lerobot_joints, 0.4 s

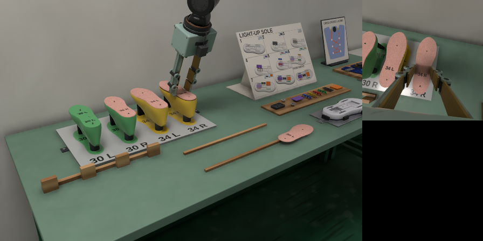R joints 64 39 93 -15 30 34, 398 -855 132, 2 -34 -94, -100 -6 0, 55. Torso joints 27. Camera 1027 97 570, -49 -75 -45, -83 55 0
{"j1.pos": 64.0, "j2.pos": 39.1, "j3.pos": 92.9, "j4.pos": -15.1, "j5.pos": 30.4, "j6.pos": 34.3, "grip.pos": 31, "t1.pos": 27.1}

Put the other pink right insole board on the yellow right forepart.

{"j1.pos": 64.0, "j2.pos": 39.1, "j3.pos": 92.9, "j4.pos": -15.1, "j5.pos": 30.4, "j6.pos": 34.3, "grip.pos": 40, "t1.pos": 27.1}
